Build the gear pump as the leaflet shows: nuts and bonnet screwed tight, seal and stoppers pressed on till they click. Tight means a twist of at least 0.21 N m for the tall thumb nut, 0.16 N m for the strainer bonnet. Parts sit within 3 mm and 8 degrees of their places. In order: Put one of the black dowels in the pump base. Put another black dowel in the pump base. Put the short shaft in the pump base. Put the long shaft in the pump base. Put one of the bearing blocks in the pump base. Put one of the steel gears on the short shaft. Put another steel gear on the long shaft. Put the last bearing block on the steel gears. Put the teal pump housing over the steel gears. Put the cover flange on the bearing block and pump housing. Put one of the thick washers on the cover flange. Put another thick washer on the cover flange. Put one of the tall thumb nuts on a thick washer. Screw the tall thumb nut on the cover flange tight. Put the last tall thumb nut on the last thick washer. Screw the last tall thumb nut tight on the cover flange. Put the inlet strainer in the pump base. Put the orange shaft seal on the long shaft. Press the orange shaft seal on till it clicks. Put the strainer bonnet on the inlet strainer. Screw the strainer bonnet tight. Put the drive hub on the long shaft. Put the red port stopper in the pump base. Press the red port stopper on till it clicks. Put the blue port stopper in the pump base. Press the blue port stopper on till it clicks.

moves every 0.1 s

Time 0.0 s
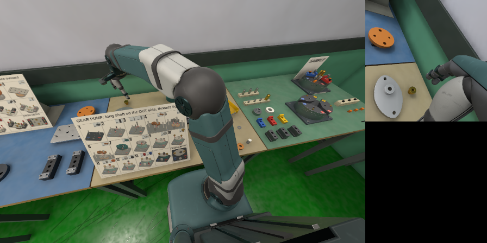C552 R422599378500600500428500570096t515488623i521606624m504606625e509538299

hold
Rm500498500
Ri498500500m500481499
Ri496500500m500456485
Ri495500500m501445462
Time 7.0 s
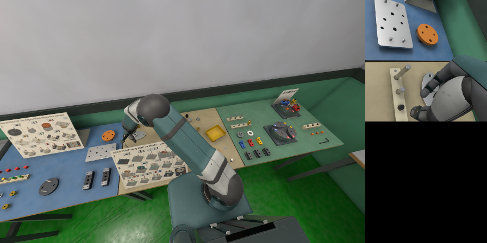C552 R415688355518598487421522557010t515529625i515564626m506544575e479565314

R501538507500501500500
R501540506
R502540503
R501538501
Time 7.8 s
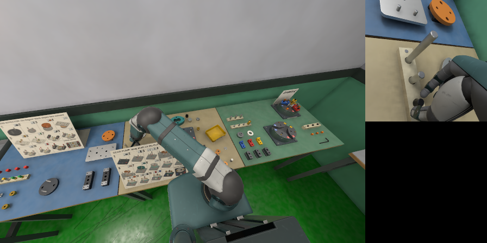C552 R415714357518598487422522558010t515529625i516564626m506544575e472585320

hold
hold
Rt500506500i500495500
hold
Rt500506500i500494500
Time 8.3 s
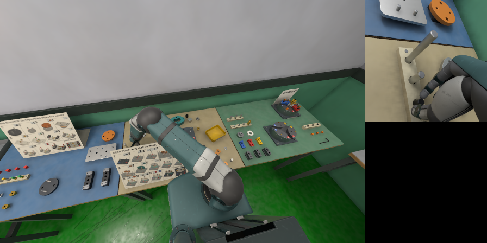C552 R415715357517598487422522558004t515533625i516560626m506544575e472585320

Rt500505500i501494500
Rt500503499i501497499m500500499
Rt500508497i501493497m500500498
Rt501513495i502489495m500500497
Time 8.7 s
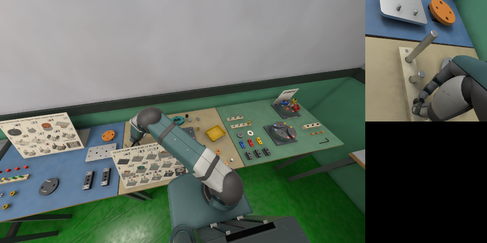C552 R415715357518598487422522558001t515535625i516558626m506544574e472585320

Ri502488495m500500497
Rt501512496i502487496m500500497
Rm500500497
Rm500500497
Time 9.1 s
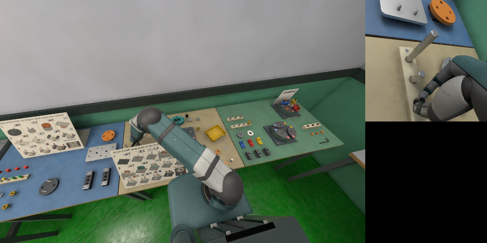C552 R415715357518598487422522558000t515536624i516558625m506544570e472585320

Rt502512496m500500497
hold
R500497500m500500497
R499491501
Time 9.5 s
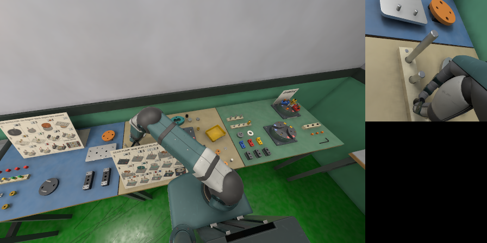C553 R415714357518598487422522558000t515536624i516558626m506544567e472585320

R498487502
R498486502m500500497
R498486502
R498486502
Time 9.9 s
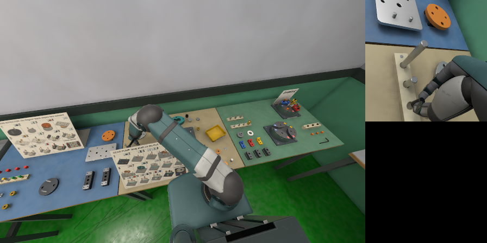C553 R414709358518598487422522558000t515536624i516558626m507544564e473581319

R502485506500501500500
R508482512500503501500
R518482520501506502500
R528485529502508502500
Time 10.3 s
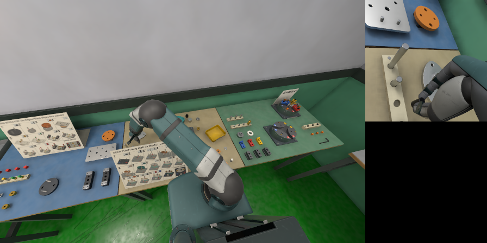C552 R418702363515598487424520562000t515536624i516558626m507544563e477575320

R535488535502509502500
R539492536502510502500
R542495534502510502500
R544497532502510502500
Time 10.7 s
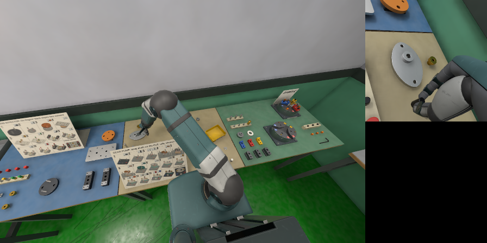C553 R434698378510599488434516573000t515536624i516558626m507544563e487571327

R546498530503510502500
R547500527503510502500
R549501524503510501500
R550502521503510501500
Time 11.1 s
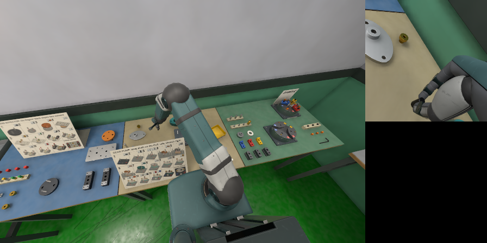C553 R454697390505599491445511583000t515536624i516558626m507544563e496568333

R551503518503510501500
R552504515503510501500
R553505512503510501500
R554507509503510501500
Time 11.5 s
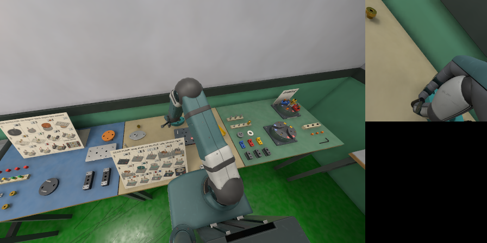C553 R475699396502600495459506591000t515536624i516558626m507544563e507567337

R553509507503510501500
R553511504503510501500
R547513502503509500500t503511497i502487495m500501499
R536516500502507500500
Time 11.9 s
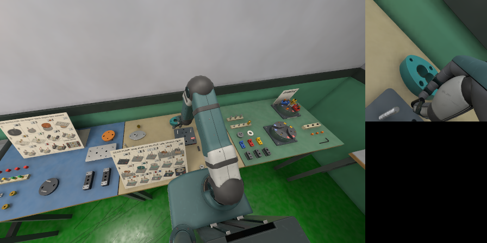C552 R496704398500600499473501596000t515536624i516558626m507544563e516569342

R524514500501505500500
R511507500
hold
hold
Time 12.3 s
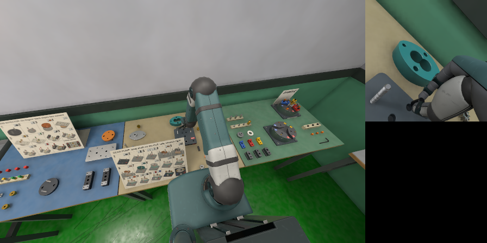C553 R503708398500600500477500597001t516535624i516557625m507545562e519571344

hold
R501506502497500499500
R501511503494500498500
R501511502
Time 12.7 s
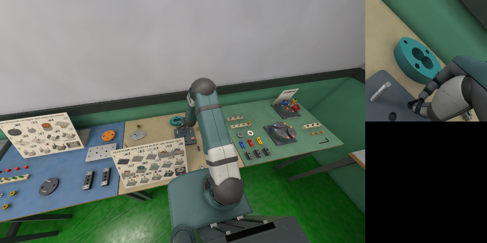C552 R503710398501600495477505597001t516535624i516557625m507545562e519573346

R500508500
R500508500
R500510500
R500507500
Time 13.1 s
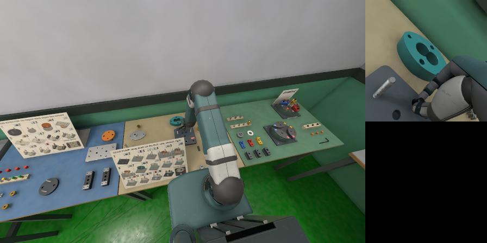C552 R503714399502600494477506597001t516535624i516557625m507545562e519576347

hold
hold
Rt501510497i502491497
Rt500503499i500497499
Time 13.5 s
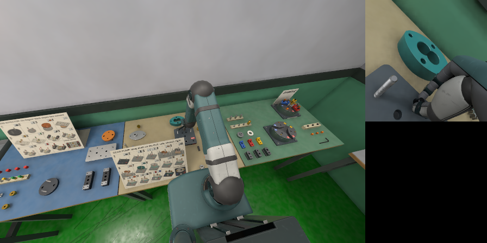C553 R503715398501600495477506597001t516535624i516557625m507545562e519577347

Rt500499500i500501500
Rt500497500i499503500
Rt500495500i499505500
Rt499493500i499507500m500499505
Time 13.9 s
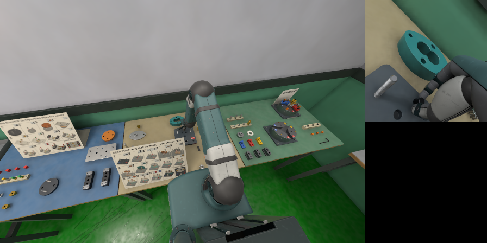C553 R503715398501600495477506597005t516532624i516560625m507545562e519577347

Rt499496500m500499504
Ri500503500m500499508
Rm500500505
hold
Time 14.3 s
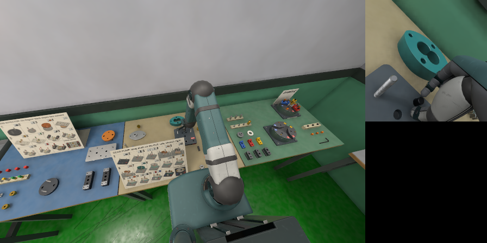C553 R503715398501600495477506597011t515528624i515566625m507544570e519577347

R500499500m500500502
R500492500m500500502
R499482500
R494470497499499500500m499500502
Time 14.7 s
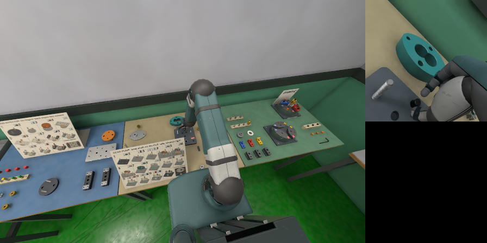C553 R503711398501600495477506597011t515528624i515566625m507544572e519574346

R487461493498497500500
R476462488498494499500m500500502
R465469483497492499500
R458477480496490499500m500500501
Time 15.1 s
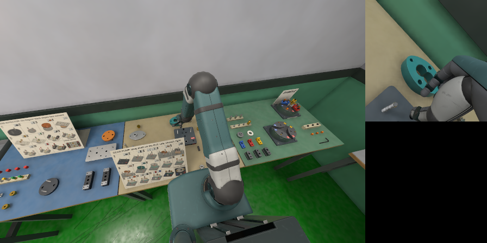C552 R493695394503600492469509595011t515528624i515566625m506544574e516561336

R454484478496489498500
R452491477496488498500
R450495476496488498500
R449499475496489498500
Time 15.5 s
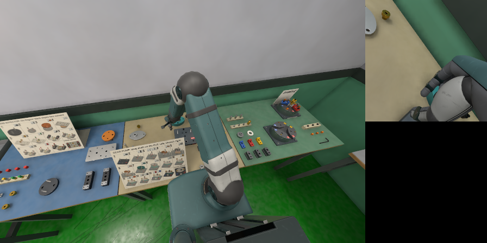C552 R473691384508599487453515587011t515528624i515566625m506544574e506557329

R449501475496489498500
R450504475496489498500
R450506475496489498500
R450508475497489498500
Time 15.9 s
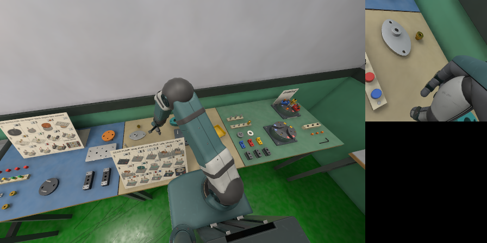C552 R452692373514598483440522577011t515528624i515566625m506544574e495560325

R450510476497489498500
R451514476497490497500
R454517476497491498500
R464519481498493498500
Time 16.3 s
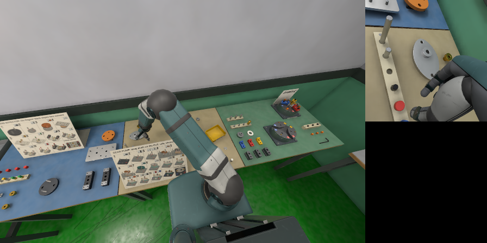C553 R432698363521596481429528565011t515528624i515566625m506544574e483569321

R475519486499495499500
R487513492
R495504497500499500500
hold
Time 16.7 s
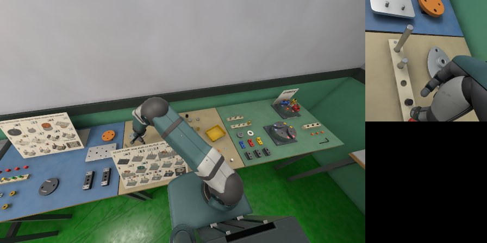C553 R425703360523595481427530561011t515528624i515566625m506544574e478574321

hold
R501516500
R501530500
R500528500
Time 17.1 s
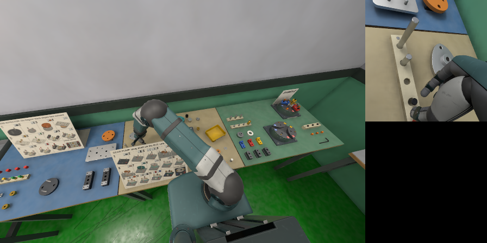C552 R425710360523595481427530561011t515528624i515566625m506544574e476579322

R500518500
R501509500
hold
hold
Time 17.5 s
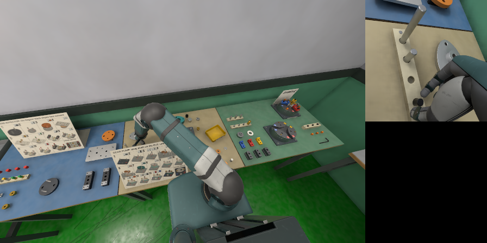C552 R425714360523596481427529561011t515528624i516565625m506544574e475583323

Rt500505500i500496500
hold
Rt500505500
Rt500505500i500497501
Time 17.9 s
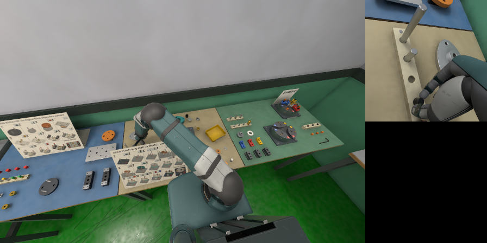C552 R425715360523596481427530561004t515533625i516560625m506544574e475583323

Rt500505500i500497501
Rt500501500i499500500
Rt500505498i500496498m500500499
Rt501510496i502491496m500500497
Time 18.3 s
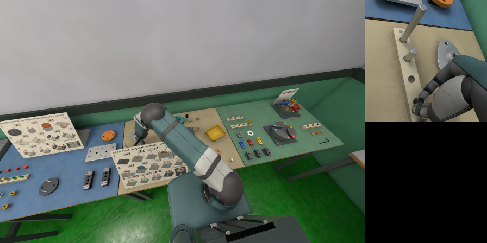C552 R425715360523595481427530561001t515535624i516559625m506544574e475583323

Rt501513495i502488495
Ri502489496m500500497
Rm500500497
Rm500500497
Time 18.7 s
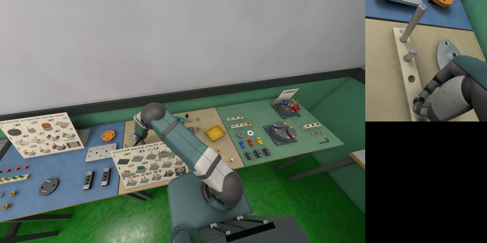C553 R425715360523595481427530561000t515536624i516558625m506544570e475583323

Rm500500497
hold
Rt501511497i502488496m500500497
R500497500
R498492501
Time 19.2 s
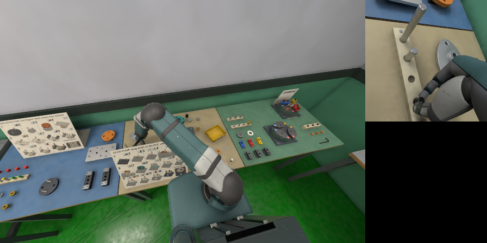C553 R425714360523595481427530561000t515536624i516559625m506544566e475583323

R497487502m500500497
R497486503
R497486503
R497487503
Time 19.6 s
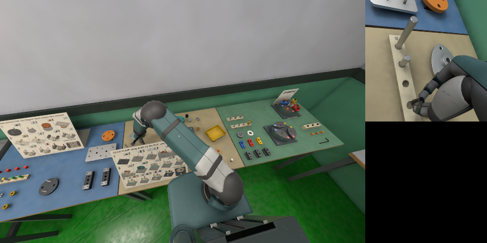C553 R424709361523595481427530561000t515536624i516558625m506544564e476579322

R502485503500501500500
R511480504501502501500
R525479506501504502500
R539482510502507502500
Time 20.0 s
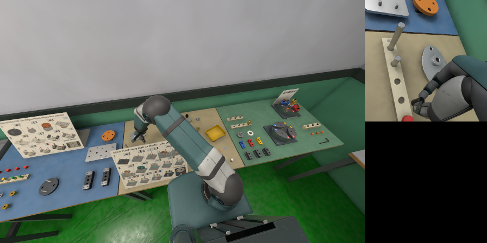C552 R429701363521596481428528564000t515536624i516558625m506544563e481572322

R547486512502509502500
R550489512503509502500
R551492513503509502500
R552494513503510502500
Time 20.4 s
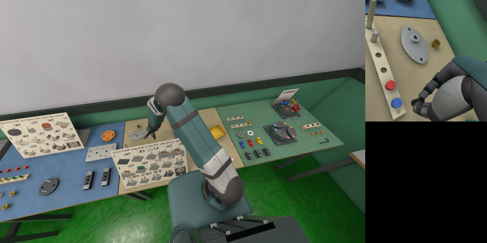C552 R449696368514598483437522574000t515536624i516558625m506544563e492562324

R552496514503511502500
R552498514503511502500
R552500514503511502500
R552502514503511501500
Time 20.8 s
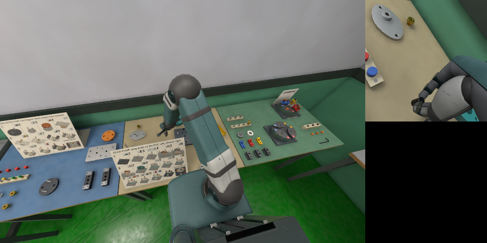C552 R471695373508599486450516585000t515536624i516558625m506544563e503558328

R553505514504512501500
R553507513504512501500
R552511513504512501500t503511497m500501499
R550516513504512501500
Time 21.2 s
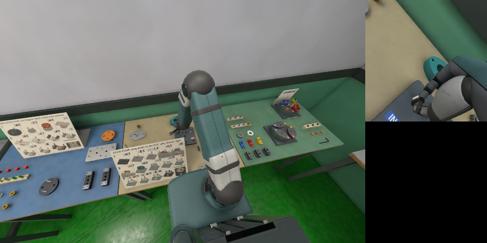C552 R493698379503599490466510593000t515536624i516558625m506544563e514559334

R542521510503510501500
R529524507502507500500
R517520504
R507510502
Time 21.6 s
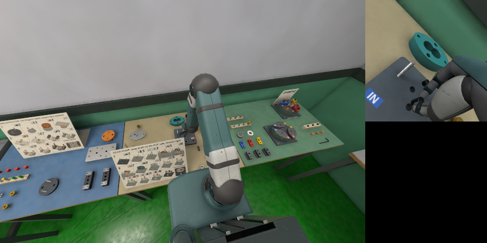C553 R505707382502600493476507597000t516536624i516558625m506545563e519566341

hold
hold
hold
R501505500497501499500
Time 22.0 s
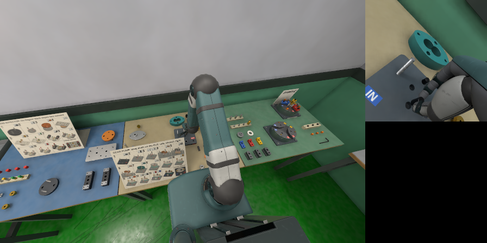C553 R506708382502600493476507597000t516536624i516558625m506545563e520567342

R500510500495500499500
R499510500497500499500
R500508500
R500509500
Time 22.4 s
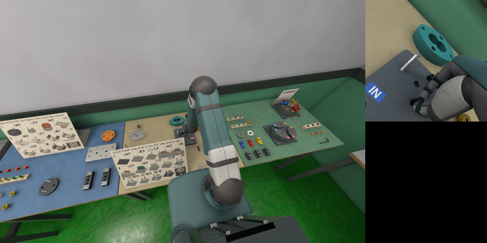C553 R506712382503599489477512596000t516536624i516558625m506545563e519570344

R500510500
R500507500
hold
hold
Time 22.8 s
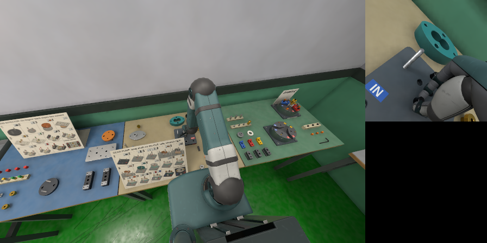C553 R506715382503599489477512597000t517536624i516558625m506545563e519572345

R500500499499500500500t500508497i501491497
Rt500503499i500497499
Rt500499500i500501500
R501500500t500497500i500503500
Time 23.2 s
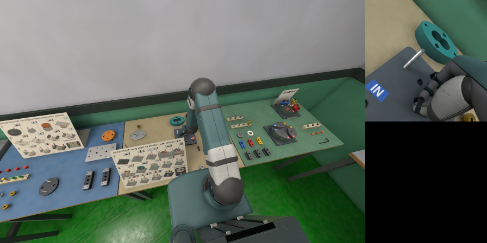C553 R506715382503599488477512596001t516536624i516560625m506545563e519572345

Rt500495500i500504500
Rt500493500i500506500m500499505
Rt499495500i499506500m500499504
Ri499506500m500499508
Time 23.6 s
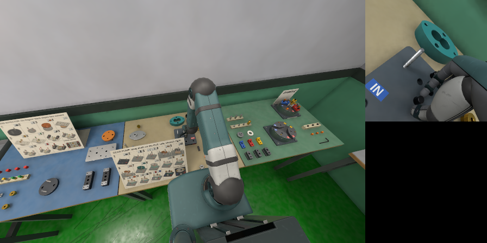C552 R506715382503599488477512596010t516529624i516565625m506544566e519572345

Rm500500505
Ri499504500m500501504
R500497500i499503501m500500502
R500483500i499502501m500500502
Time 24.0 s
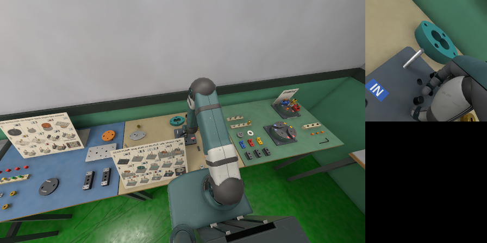C553 R506714382503599488477512596013t515529624i515570625m507544571e519572345

R498468500i500497500m500500502
R488462502500497500500i500495500m500500502
R476464504500494500500
R462471505499492500500
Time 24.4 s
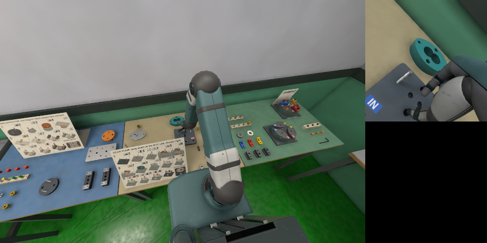C552 R501699383503599489472512595011t515529624i515566626m507544573e518560336

R452478505498490500500i500499500
R446485503498489499500
R444489501498488499500
R444492498499489500500
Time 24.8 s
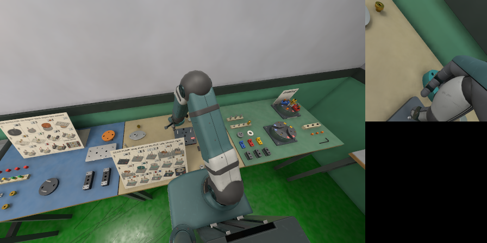C552 R479692385507599487457515589011t515529624i515566626m507544574e509557330

R443494495499489500500
R443496491499489500500
R443498488499489500500
R445500485499490500500
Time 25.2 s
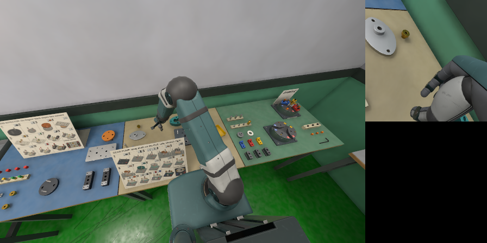C552 R455690382510599486443517580011t515529624i515566626m507544574e498560327

R446501482499490499500
R447502479499490499500
R447503477499490499500
R449505474499490499500
